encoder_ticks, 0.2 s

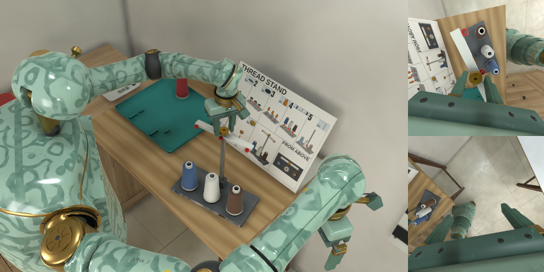R joints 116 45 -92 67 -133 139 151, 530 -355 426, 0 0 -100, 0 -100 0, 110. L joints 83 25 -65 90 136 -143 -149, 493 124 294, 0 0 -100, -100 -6 0, 37. Torso joints 410. Base. Camera 168 -726 1236, 20 65 -73, 96 -29 0
3368,2555,998,2816,530,3629,3766,110,2994,2329,1311,3070,3595,420,352,37,410,0,0,2048

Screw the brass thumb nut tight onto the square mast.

3368,2556,999,2816,531,3629,3766,110,3038,2347,1247,3068,3574,509,575,37,410,0,0,2048
